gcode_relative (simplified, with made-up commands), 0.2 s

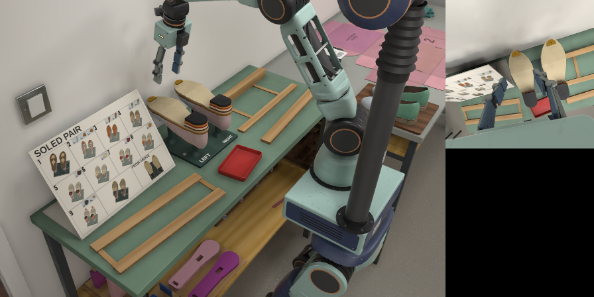R 621 16 294, 24 -1 -97, -3 -100 0, 70. Base. Camera -278 934 1006, 47 -63 -62, -80 -60 0

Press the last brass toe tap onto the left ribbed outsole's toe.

M2
